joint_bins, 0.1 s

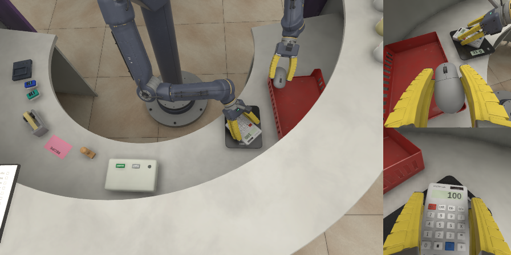R joints 18 18 -23 98 149 82 18, 681 -275 793, 72 -20 -66, -26 -97 0, 95. L joints 81 27 -115 82 140 -13 126, 691 -3 878, 28 -75 -60, -94 -35 0, 56. Camera 716 -713 1840, -23 28 -93, 84 54 -5

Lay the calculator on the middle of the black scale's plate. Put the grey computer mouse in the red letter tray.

128 128 128 128 128 128 128 245 128 128 128 128 128 128 128 104
